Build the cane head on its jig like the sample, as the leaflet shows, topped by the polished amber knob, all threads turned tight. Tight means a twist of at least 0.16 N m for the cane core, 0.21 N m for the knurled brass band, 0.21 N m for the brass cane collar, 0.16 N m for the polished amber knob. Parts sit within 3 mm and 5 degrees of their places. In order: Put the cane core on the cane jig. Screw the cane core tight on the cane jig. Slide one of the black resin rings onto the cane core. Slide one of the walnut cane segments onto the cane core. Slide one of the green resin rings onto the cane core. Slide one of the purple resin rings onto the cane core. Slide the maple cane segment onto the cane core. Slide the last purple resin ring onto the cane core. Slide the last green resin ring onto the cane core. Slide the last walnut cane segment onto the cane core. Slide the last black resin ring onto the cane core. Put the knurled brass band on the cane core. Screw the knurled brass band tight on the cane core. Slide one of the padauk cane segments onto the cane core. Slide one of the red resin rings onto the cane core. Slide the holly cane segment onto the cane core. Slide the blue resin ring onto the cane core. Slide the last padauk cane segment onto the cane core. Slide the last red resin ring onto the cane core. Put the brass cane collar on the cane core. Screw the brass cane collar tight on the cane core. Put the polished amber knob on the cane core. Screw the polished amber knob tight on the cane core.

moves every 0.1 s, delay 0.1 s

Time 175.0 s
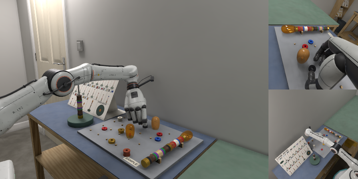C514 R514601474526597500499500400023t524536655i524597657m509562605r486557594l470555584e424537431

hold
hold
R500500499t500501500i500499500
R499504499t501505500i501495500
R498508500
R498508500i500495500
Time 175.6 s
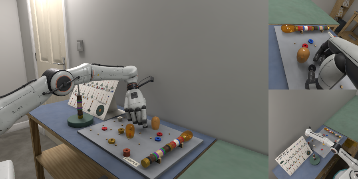C514 R513602474526597500499500400019t524538655i524594657m509562605r486557594l470555584e423536431

R498506499t500502500i500495500
R499503499t500502500i500495500
Rt500502500i501495500
Rt500503500i501495500
Rt500504500i501495500
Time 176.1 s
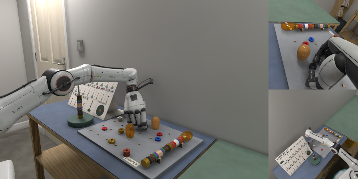C514 R513604475526597500499500400011t524542655i525588657m509562605r486557594l470555584e423536431

Rt500500499i500499499
Rt500502498i500497498m500500498r500501498l500500499
R500499499m500500495r500500496l501501497
R500494499t500504499i500496499r500500496l501501496
R499486499m500500495r500500496l501501496
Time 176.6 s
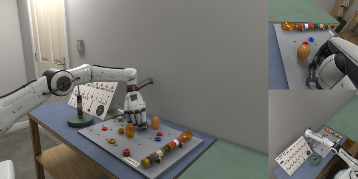C514 R513604475526597500499500400010t524543654i525586656m509562602r486557592l470556582e423537431

R495474500500499500500t501505499i501495499m500500496r500500496l500500497
R490465501500497500500i501495498m500500496r500500496l500501497
R485466502500491500500i501496498m500500496r500501496l500501497
R482471502500484500500i501495498m500500496r500501496l501501497
R479475502500480500500t501506498m500500496r500501496l500501497
